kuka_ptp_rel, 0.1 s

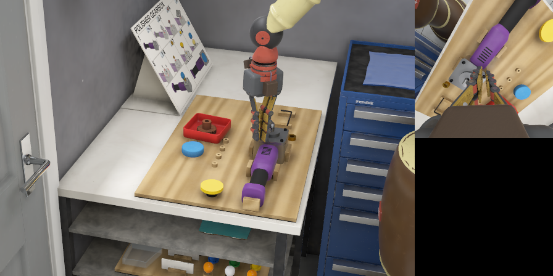R joints 6 8 33 100 0 38 -132, 533 -52 95, 0 0 -100, 80 60 0, 7. Torso joints 258. Base. Camera 385 1549 943, 15 -87 -48, -98 -19 2

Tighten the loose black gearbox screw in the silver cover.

PTP_REL {A1 -0.18, A2 0.14, A3 -0.04, A4 -0.18, A5 -0.46, A6 0.04, A7 12.62}
GRIP(0.0)
